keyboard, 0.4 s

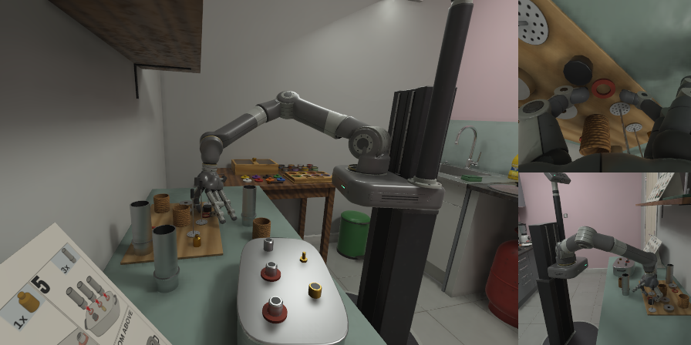R -199 401 899, -6 99 -13, 80 -3 -60, 48, tips 0 -37 158, 30 124 157, 0 35 160, -30 124 157. Base. Camera 419, 1 24 97, 100 -4 0

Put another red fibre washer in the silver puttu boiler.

> f7
